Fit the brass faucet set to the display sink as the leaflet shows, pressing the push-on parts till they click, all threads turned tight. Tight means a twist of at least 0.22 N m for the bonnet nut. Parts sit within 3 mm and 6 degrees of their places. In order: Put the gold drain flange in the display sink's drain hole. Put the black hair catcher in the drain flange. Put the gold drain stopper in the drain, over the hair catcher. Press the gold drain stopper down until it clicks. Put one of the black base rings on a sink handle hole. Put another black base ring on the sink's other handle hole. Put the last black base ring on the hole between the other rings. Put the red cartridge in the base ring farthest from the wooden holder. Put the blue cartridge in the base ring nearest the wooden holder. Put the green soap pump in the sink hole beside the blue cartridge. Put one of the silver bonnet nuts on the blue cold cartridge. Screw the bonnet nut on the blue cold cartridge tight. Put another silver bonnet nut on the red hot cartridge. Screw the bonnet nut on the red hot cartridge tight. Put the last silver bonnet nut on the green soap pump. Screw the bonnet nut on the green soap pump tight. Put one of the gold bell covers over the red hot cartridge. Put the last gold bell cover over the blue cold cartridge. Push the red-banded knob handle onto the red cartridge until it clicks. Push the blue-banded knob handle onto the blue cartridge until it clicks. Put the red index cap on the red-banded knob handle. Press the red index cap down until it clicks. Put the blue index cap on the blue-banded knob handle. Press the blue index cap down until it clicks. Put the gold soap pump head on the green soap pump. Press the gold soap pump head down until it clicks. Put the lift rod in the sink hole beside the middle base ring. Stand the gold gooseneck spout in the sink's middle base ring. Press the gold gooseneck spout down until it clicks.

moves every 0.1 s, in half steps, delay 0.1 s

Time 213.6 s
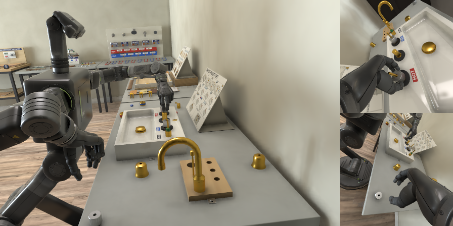C519 R437584389501600501530499595042t515518624i524576625m506576625r490540566l478539560e361559362 L484600563500600501462499593036t516479624i524428625m506427625r490460559l478460553e412559624

L502498499497434499500m500504500
L502498499497470499500t501498500i500502500m499500500
Lt503481495i499509498m499507498r500500499l500500499
Lt505466488i498516495m500514495r500500497l501500497
L503500501t506459482i497520493m500518493
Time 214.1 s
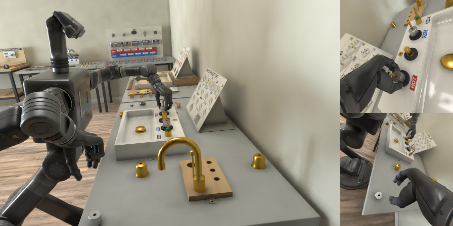C519 R437584389501600501530499595042t515518624i524576625m506576625r490540566l478539560e361559362 L484600562500600500424500565030t514476624i524432626m506431625r490460565l479461559e405558626

L503500501500512500500t505462483i497519493m500516493r500500497
L503500501500546500500t505462484i497520493m499517493r500500497l501500497
L504500500501576502500t504466487i497518494m499515494
L504500498500590500500t503473491i497515496m500512496r500500497e551504486
L502500499500594500500t502481495i498511498m500508498r500500497l500500498
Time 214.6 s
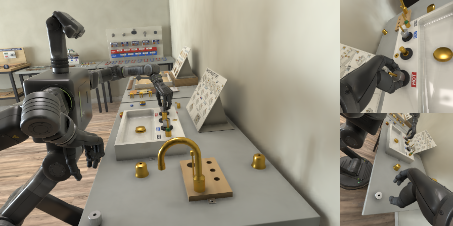C519 R437583389501600501530499595042t515518624i524576625m506576625r490540566l478539560e361559362 L484600563500600500445500584026t515474624i524433625m505432624r490460561l480461555e409559625

L502500499500594500500t500487497i499507498m501504499l500500498
L502500499500594500500t499489497i499507498m501503499r500499497
L502502499500594500500t499491498i499505498m501502499l500499499
L502500499501594502500t499494499i499503500m500501500r500500499
L502500499501594502500t500499500i500501500r500501501l500500501e576500452
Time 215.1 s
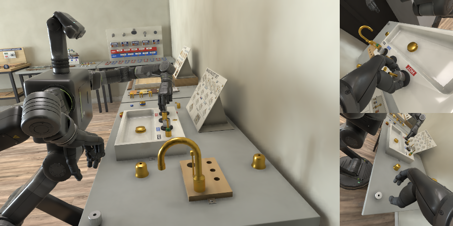C519 R437583389501600501530499595042t515518624i524576625m506576625r490540566l478539560e361559362 L484600563501600500525500597028t516476624i524432625m506432625r491459557l479461552e426562618

L503500501501570502500t500501500i500500501m499500500l500501501
L501500502501498502500i500499500m500499500
L499500503503432501500t500501500i500498500m500497500
L497500504502398499500t500502500i500498499m500497500e420494550
L497500504500394500500t500504500i500495499m500495500r500500502l501500502
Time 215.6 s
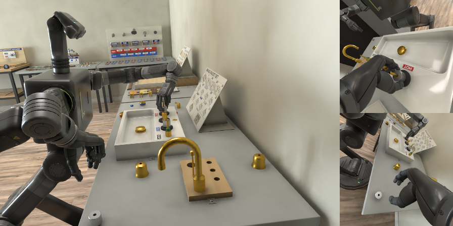C519 R438584389500600501530499595042t515518624i524576625m506576625r490540566l478539560e361559362 L485600562500600500547500588033t516478625i524430626m506431625r491460558l479461553e432562615

L499500503500392500500t499504499i500496499m500497500l500500503
L501500502500392500500t499501500i500498500r499499505
L502498499499396498500r499500504l500501502
L502498499499402498500r500501503l500499503
L500498500500408500500r500500502l500499503
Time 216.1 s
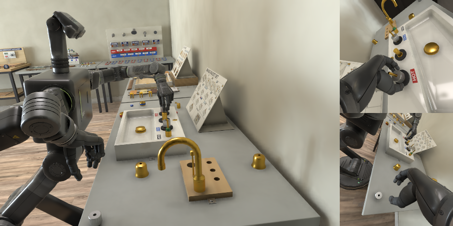C519 R437584389501600501530499595042t515518624i524576625m506576625r490540566l478539560e361559362 L484600563499600501455499589040t515481624i524426625m506427625r490460562l478461556e411559625

L500500500500408500500r500500502l500499503e474486507
L503500501500410500500
L503500501500408500500r500500502
L503500501500406500500
L504500500500398500500
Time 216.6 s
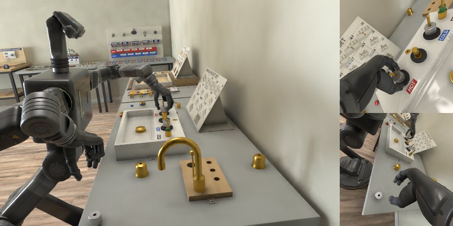C519 R437584389501600501530499595042t515518624i524576625m506576625r490540566l478539560e361559362 L484600563499600500404499528039t515481625i524426625m506427625r490460565l478461559e406557626

L504500500500394500500t500495500i500505500m501504500e587506468
L504500500500392500500t500494500
L503498501502424499500i499505500m500504500
L503500501503502501500t500497499i499501500m500501500
L501500502501572502500t501484495i499507498m499507497r500499498l501500499
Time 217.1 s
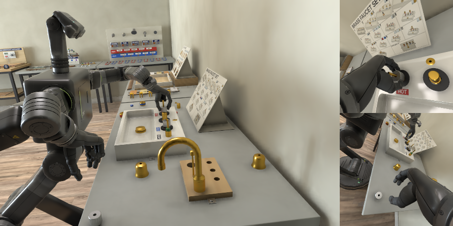C519 R437584389501600501530499595042t515518624i524576625m506576625r490540566l478539560e361559362 L484600562501600499416500446032t515477625i524431625m507429625r490460566l478461560e425559619

L498500505499602503500t503468489i498514496m499514495r500500497l501500497
L498500505500606500500t503461483i498518494m499519492
L503500505499602498500i498518494r500500497
L505500504497594499500t501463483i498521493m500520492r500500497l501500498e457488512
L505498504497592499500l501499498
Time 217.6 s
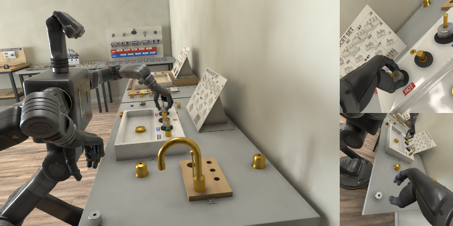C519 R437584389501600501530499595042t515518624i524576625m506576625r490540566l478539560e361559362 L484600562499600501402499522026t518473624i523432625m505431624r490460563l479461557e408558626

L505498504497590499500t499466486i497519494m500518493r500500497l500500498
L506498503497594499500t497473490i497513496m501514495l500500498
L506498503499596498500t496480494i498509498m501510497r500499497l500500498
L506500503499600498500t494489497i499505499m501506499r500499497l500499498
L508500502498604501500t493492498i499503499m501504499l500499498
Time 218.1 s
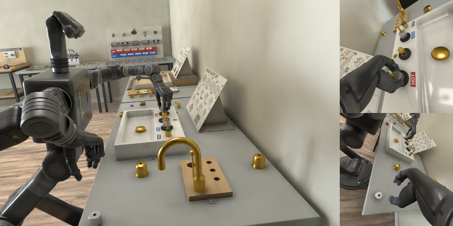C519 R437584389501600501530499595042t515518624i524576625m506576625r490540566l478539560e361559362 L483600562500600500449499586026t519473624i524433625m506431625r490460559l479460554e409558625

L507500501498606501500t493494498i499502499m501504499r499499498e584510466
L507500501498608501500i499503499l500499499
L506498499498608501500t497496499i499502500m500503499r500499500
L506498499498608501500t502499500i500501500m499501500r501500501l500500501e585500447
L505498497498570501500t502500500i501500500m499499500
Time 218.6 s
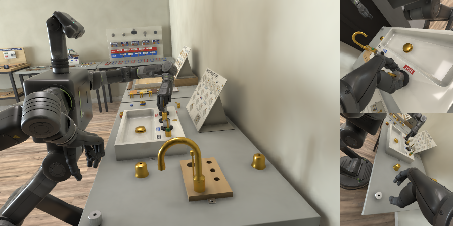C519 R437584389501600501530499595042t515518624i524576625m506576625r490540566l478539560e361559362 L484600563500600500540500592029t515475624i524432625m507430625r490459556l478459551e430561616

L504498498500490500500t501500500i500499500m500498500
L500500500500424500500t500501500i500499500m500497500
L497500504500398500500t500501500i499498500m500497500
L499498503500394500500t500503500i500497500m500497500e414490547
L500498500500392500500m500499500
